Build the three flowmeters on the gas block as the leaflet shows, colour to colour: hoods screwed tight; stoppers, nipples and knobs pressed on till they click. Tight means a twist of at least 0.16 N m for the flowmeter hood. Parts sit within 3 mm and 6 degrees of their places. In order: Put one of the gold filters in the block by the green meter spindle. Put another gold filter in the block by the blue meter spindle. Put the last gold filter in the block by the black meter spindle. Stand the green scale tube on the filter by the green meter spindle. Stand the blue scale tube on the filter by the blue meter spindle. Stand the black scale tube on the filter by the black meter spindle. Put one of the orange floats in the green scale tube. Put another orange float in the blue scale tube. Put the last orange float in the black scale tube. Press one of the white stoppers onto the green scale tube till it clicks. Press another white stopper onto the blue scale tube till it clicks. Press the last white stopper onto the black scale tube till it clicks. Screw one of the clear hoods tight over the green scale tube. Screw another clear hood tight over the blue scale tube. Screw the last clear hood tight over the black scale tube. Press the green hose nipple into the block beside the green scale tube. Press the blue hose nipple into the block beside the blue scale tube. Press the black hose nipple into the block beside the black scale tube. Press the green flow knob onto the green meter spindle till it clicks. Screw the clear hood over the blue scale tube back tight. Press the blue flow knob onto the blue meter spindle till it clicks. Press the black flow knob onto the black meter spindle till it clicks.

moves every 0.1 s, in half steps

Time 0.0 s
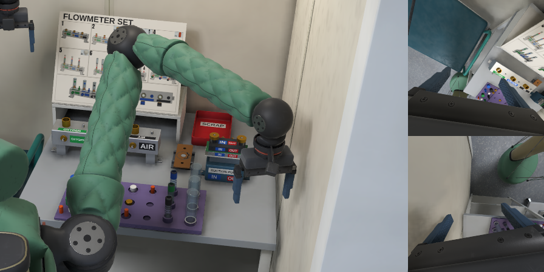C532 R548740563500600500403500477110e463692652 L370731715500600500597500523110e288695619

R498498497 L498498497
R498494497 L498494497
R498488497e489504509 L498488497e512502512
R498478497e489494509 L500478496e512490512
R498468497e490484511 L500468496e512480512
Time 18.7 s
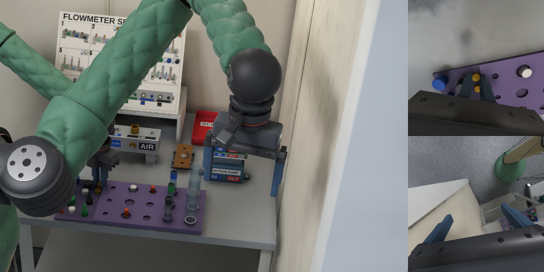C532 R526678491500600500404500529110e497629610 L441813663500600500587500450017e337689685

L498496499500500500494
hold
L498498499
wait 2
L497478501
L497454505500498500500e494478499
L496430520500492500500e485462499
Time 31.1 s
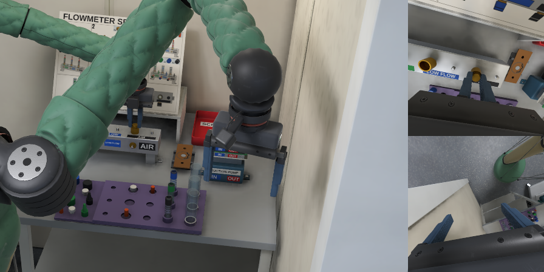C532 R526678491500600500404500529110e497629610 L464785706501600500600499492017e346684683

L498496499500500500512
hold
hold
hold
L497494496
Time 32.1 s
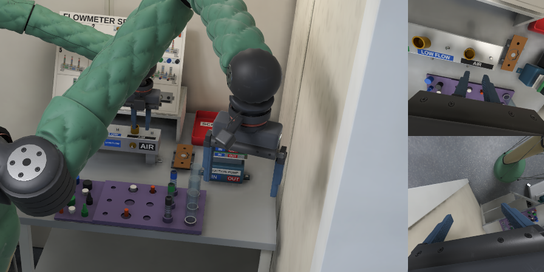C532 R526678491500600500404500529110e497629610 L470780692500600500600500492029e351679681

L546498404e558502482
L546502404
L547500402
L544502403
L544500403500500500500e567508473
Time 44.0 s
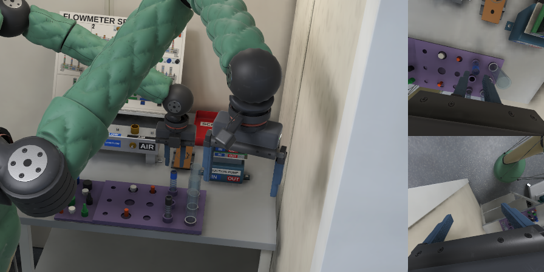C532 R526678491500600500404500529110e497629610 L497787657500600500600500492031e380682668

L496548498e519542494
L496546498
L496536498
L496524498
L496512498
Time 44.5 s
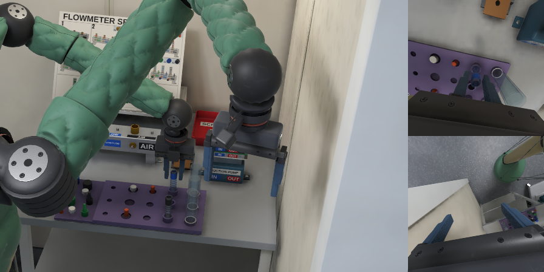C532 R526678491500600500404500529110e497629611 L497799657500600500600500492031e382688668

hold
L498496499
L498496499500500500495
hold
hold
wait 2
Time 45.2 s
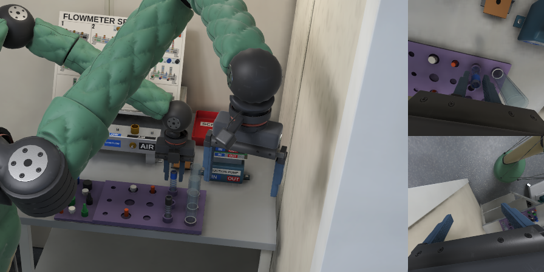C532 R526678491500600500404500529110e497629611 L497799657500600500600500492031e382689668

hold
L496496498500500500495
hold
L498496499500500500495
hold
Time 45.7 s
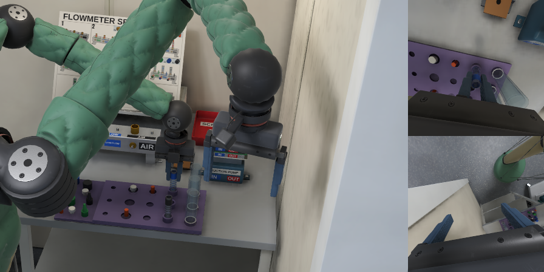C532 R526678491500600500404500529110e497629611 L497799657500600500600500492019e382689668

hold
hold
L496474498500500500495
L493448501
L472430519e476468510
L449430538e453462520
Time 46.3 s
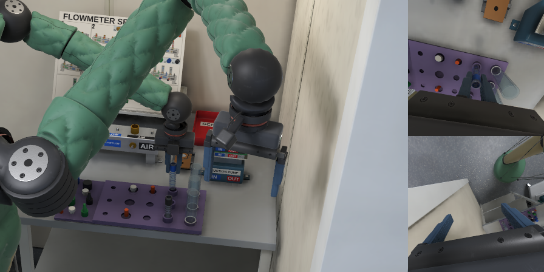C532 R527678491500600500404500529110e497629611 L495791658500600500600500492019e379683669

L428438556e436472529
L417454564500500500500e428482531
L414464569e426490530
L417466568e427488526
L415466567e426488523
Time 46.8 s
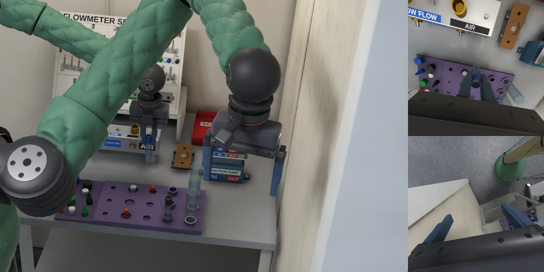C532 R526678492500600500404500529110e497629611 L477780674500600500600500492019e357674678

L415464567e427492521
L416464566e429494518
L416464566e431494514
L416464566e431498513
L415466567e432498511
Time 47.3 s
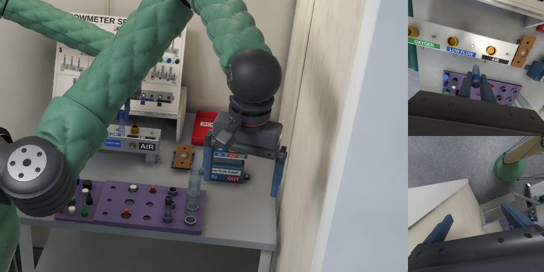C532 R526678491500600500404500529110e497629610 L455771692500600500600500492019e334668682

L418470567e438502509
L427478558e446506507
L447496539
L471510520
L487512507
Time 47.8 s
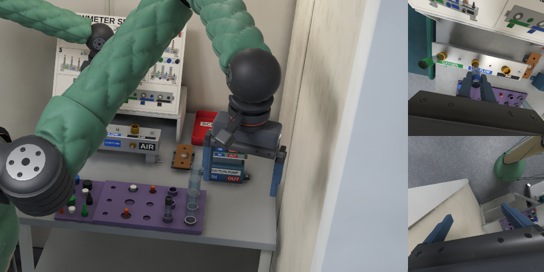C532 R526678491500600500404500529110e497629610 L437768708500600500600500492019e320668684

hold
hold
hold
L496500498
L496504498
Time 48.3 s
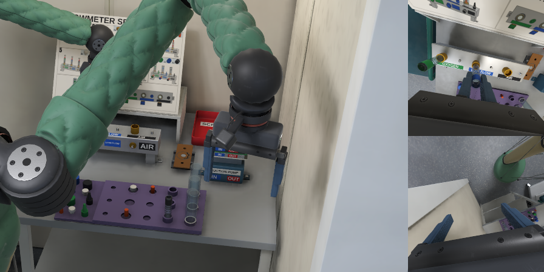C532 R527678491500600500404500529110e497629610 L437769708500600500600500492019e319668684

L496508498
L498506499
L498506499
L496506498
L496504498
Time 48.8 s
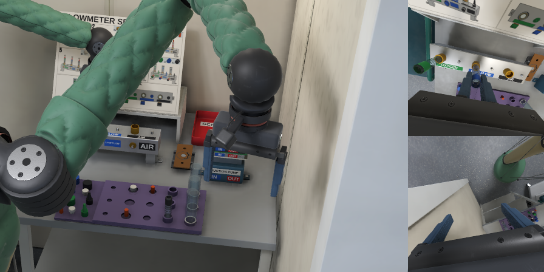C532 R527678491500600500404500529110e497629610 L437771708500600500600500492019e320670684

hold
hold
L496504498500500500490
L496510498
L497508496
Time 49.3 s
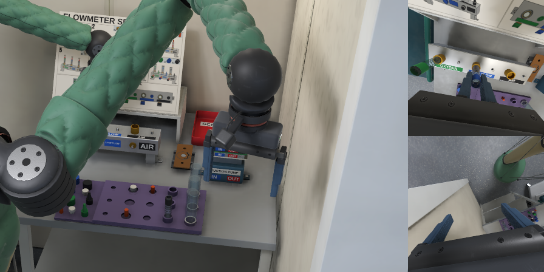C532 R526678491500600500404500529110e497629610 L436773708500600500600500492019e320671685

L499502497500500500512
hold
hold
hold
L496494498
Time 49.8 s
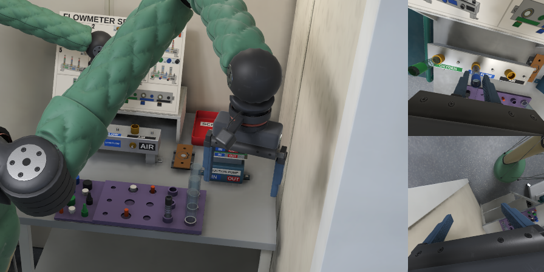C532 R526678491500600500404500529110e497629610 L437774708500600500600500492031e320671685

L496476498e510496499
L497452496e505484496
L505424487e508472493
L514412474e515466490
L533426448e531470490
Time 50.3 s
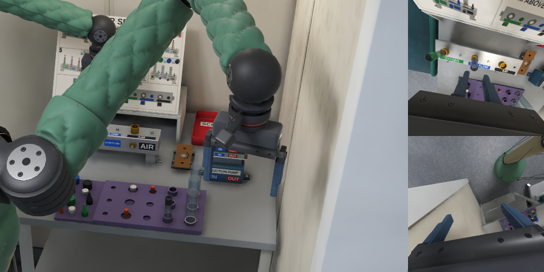C532 R526678491500600500404500529110e497629610 L439758704500600500600500492031e320663683

L549454427e550484491
L557480417e561494492
L558496415e566502493
L559506414e570508493
L557512413e573512492
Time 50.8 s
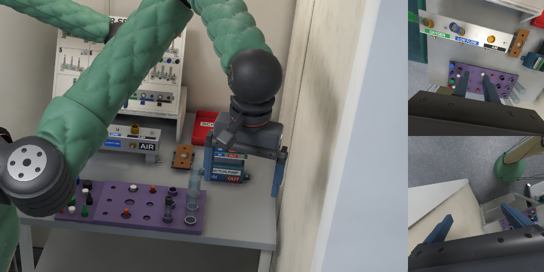C532 R527678491500600500404500529110e497629610 L455756682500600500600500492031e333658679

L557516413e576514490
L558520411e579520489
L558526415e580522487
L559530414e584526484
L554534418e580530482
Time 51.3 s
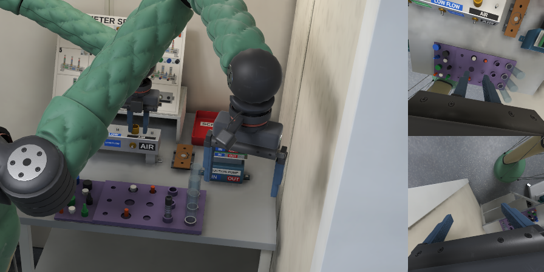C532 R527678491500600500404500529110e497629610 L471763659499600500600501492031e352659675

L555538416e581534481
L553540420e582538479
L553544420e584540475
L552544421e581542474
L551544423e580544471
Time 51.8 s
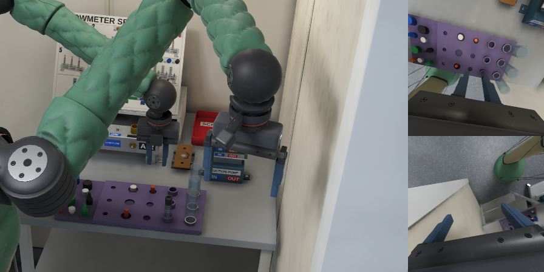C532 R527678491500600500404500529110e497629611 L486775638500600500600500492031e373666669

L547546427e575546471
L540544440e566544472
L528538458
L513530477
L502514492
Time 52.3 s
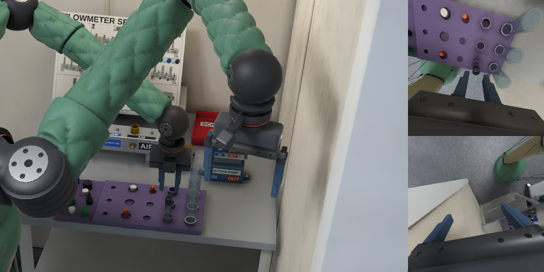C532 R527678491500600500404500529110e496629611 L494786626499600500600501492031e386673662

hold
hold
hold
L498516499
L498534499
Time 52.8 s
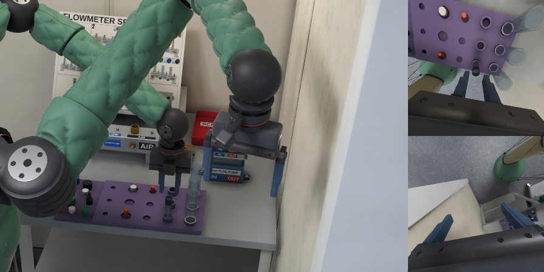C532 R526678491500600500404500529110e497629611 L494789626500600500600500492031e387675662

L496546498
L496546498e510554503
L497538496e506560506
L498524499e501556507
L498510499e500538504
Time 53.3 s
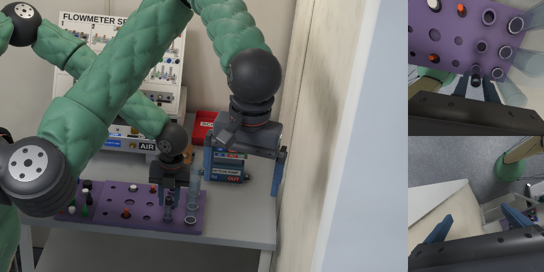C532 R526678491500600500404500529110e496629611 L494799626500600500600500492031e388685664

Le504524500
hold
L497498496501500498495
L496498498
hold
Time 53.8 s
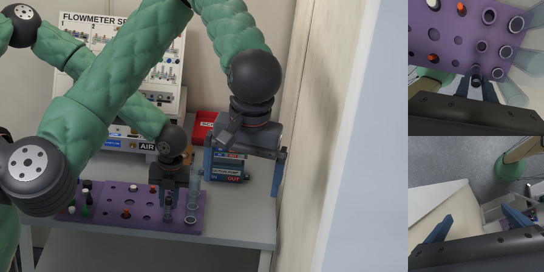C532 R527678491500600500404500529110e497629611 L494799626500600500600500492026e387686664

L497496501500500500495
hold
L498496499500500500495
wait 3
L496498498500500500495
hold
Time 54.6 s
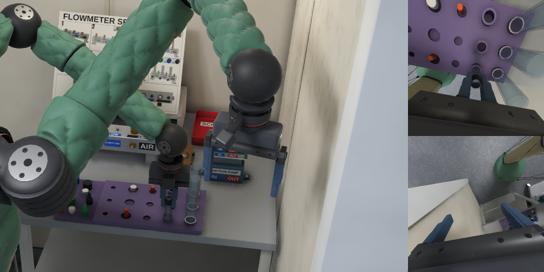C532 R526678491500600500404500529110e497629611 L494799626500600500600500492019e387687664

hold
L496474498
L496450503
L489428519
L480420541e466468516
L471430566e456474522
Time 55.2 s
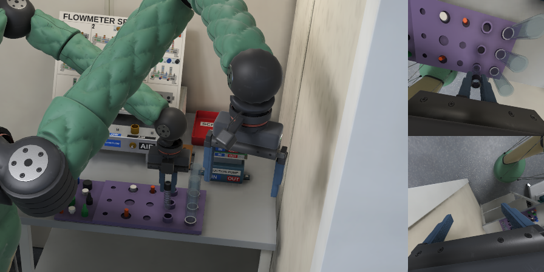C532 R527678491500600500404500529110e497629611 L492787630500600500600500492019e382679667

L464446585e450484525
L461462592e449496527
L460468597e450500525
L460470597e451504523
L459472596e453510522
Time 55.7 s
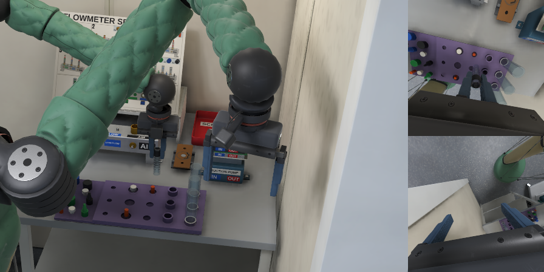C532 R526678492500600500404500529110e497629611 L484777653500600500600500492019e366674674

L459472596e454510521
L460474594e459506516
L459474596
L460472599
L459474596
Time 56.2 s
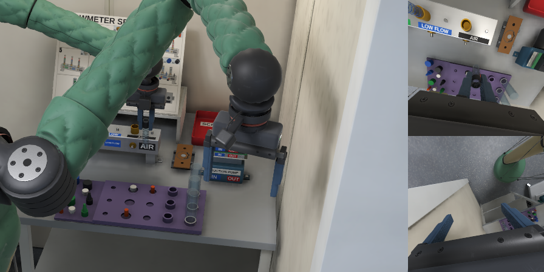C532 R526678491500600500404500529110e497629610 L474770679500600500600500491019e352674679

L460474594e476512510
L463478589e483510507
L466486579e487518507
L476504553e499530506
L485514531e505528503
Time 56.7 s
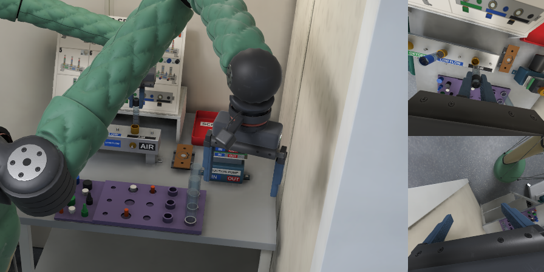C532 R526678491500600500404500529110e497629610 L465766703500600500600500492019e344675682

L492512510
L496502503
hold
hold
L496500498
L496504498
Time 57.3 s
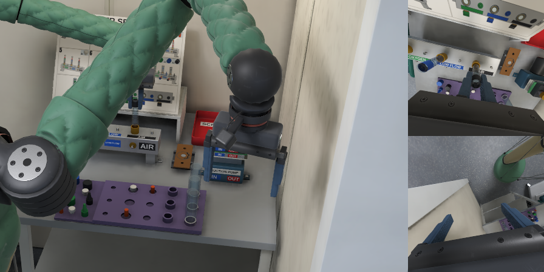C532 R526678491500600500404500529110e497629610 L464769706500600500600500492019e344676682

L498506499
L498506499
L496506498
L496506498
hold
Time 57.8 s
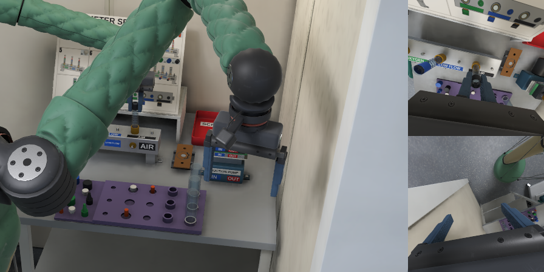C532 R527678491500600500404500529110e497629610 L464771706500600500600500492019e344678682

hold
hold
L496504498500500500490
L496510498
L496508498
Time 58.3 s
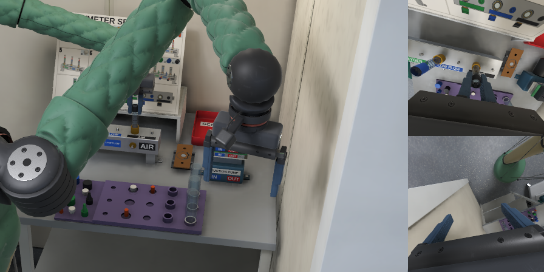C532 R526678491500600500404500529110e497629610 L464773706500600500600500492019e344679682

L498502499500500500512
hold
L497496496
hold
L496492498
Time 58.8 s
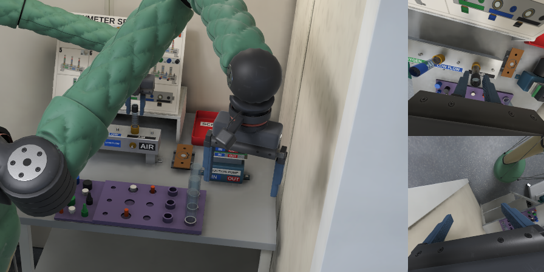C532 R526678491500600500404500529110e497629610 L464774706500600500600500492031e344679682

L496474498
L497452496500500500491e512486495
L503426481e512466491
L511416463
L522432435
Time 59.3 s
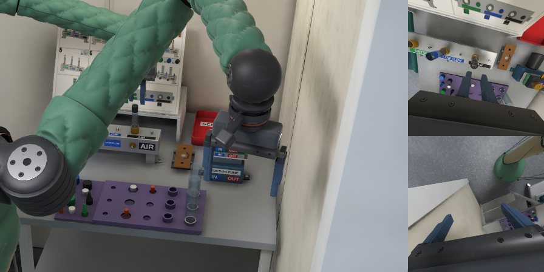C532 R526678491500600500404500529110e497629610 L466758700500600500600500492022e344671681

L530470412
L534506405e543500487
L532534408
L528558420
L523576428
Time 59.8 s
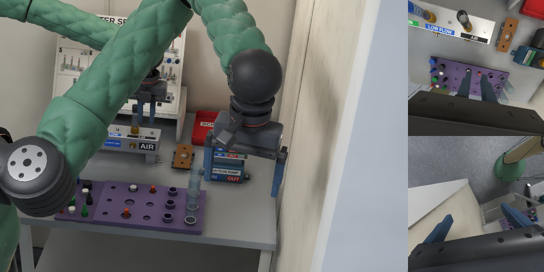C532 R527678491500600500404500529110e497629610 L474764679500600500600500491022e353670678

L518584442e549552495
L517590443e550556493
L515590447e548558492
L515588447501500498500e550564491
L514584453e544560490
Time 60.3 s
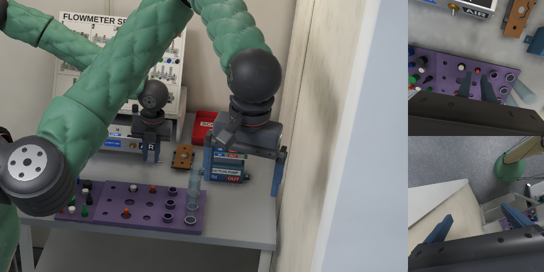C532 R527678491500600500404500529110e497629610 L480790663500600500600500492022e363681677

L512578461e542560489
L506560476
L503538486
L498520495
hold
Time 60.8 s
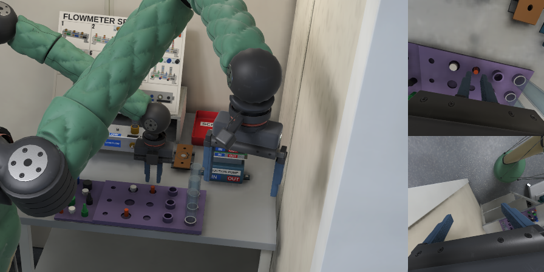C532 R526678491500600500404500529110e497629611 L481803659500600500600500492022e369690675

L496496498
hold
L498500499
L498518499
L498534499
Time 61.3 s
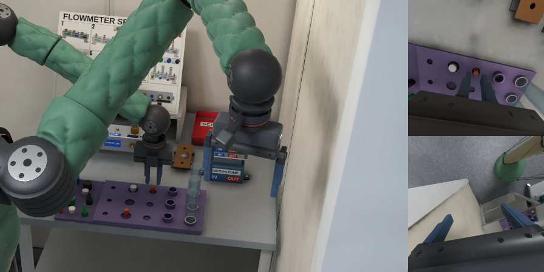C532 R526678491500600500404500529110e497629610 L481806658500600500600500492022e369692675

L496536498e517534493
L498526499
L499512497
L496500498
hold
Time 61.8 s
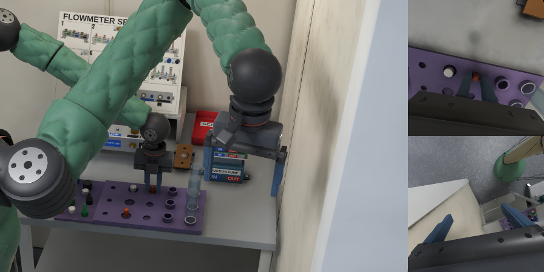C532 R526678491500600500404500529110e497630610 L481811659500600500600500492022e371695675

L496498498500500500496
hold
L498498499500500500496
L498496499
L498496499500500500496
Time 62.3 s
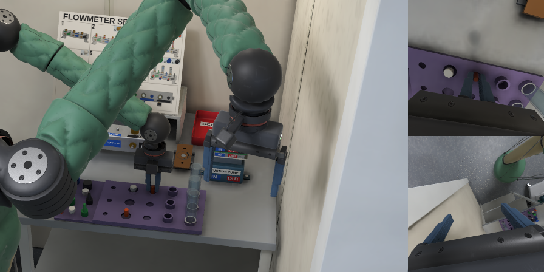C532 R527678491500600500404500529110e497630610 L481811659500600500600500492012e371695674

hold
L496496498500500500497
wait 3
L496472500
L488446505
L469422519e464460512
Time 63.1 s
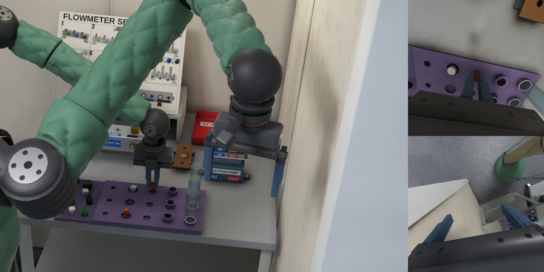C532 R527678491500600500404500529110e496630610 L481806659500600500600500492011e369692675

L447414535e445450518
L429416546
L422428551
L416436557e418472521
L416442557e418470517
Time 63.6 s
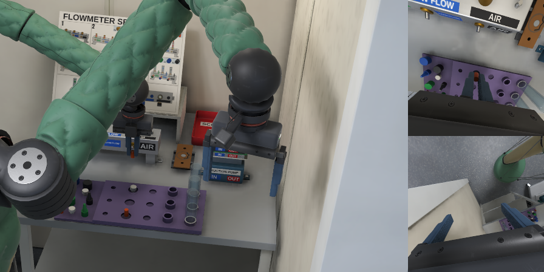C532 R526678491500600500404500529110e496630610 L465788670500600500600500492011e347678681

L415448556e417476514
L410446560e414480512
L411450558e416482508
L409448562e415482506
L409450557e418488503
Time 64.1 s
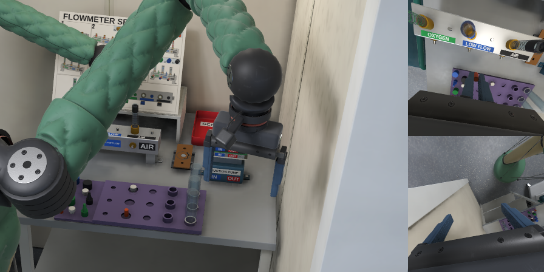C532 R526678491500600500404500529110e497630610 L440773688500600500600500492011e322669684

L411450558e420490500
L413450559e422490496
L414450558e423492494
L415454556e430494494
L422466551e444500494
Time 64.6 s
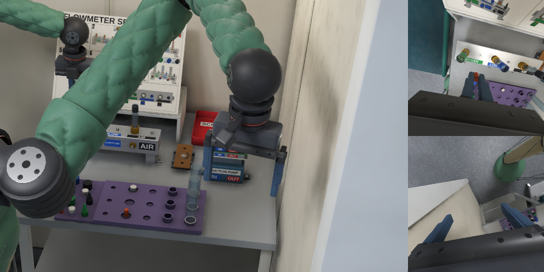C532 R526678491500600500404500529110e497630610 L417761704500600500600500491011e298664682

L443486537e462510498
L465504522e483516502
L485510507
hold
hold
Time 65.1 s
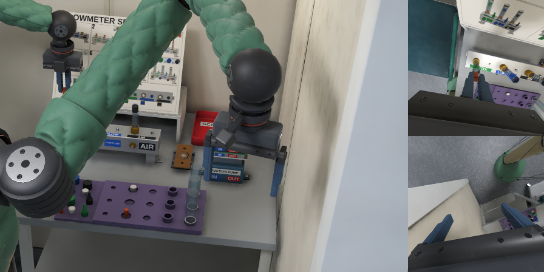C532 R526678491500600500404500529110e497630610 L409760710500600500600500492011e292665681

hold
L496502498
L496508498
L496510498
L498508499501500498500
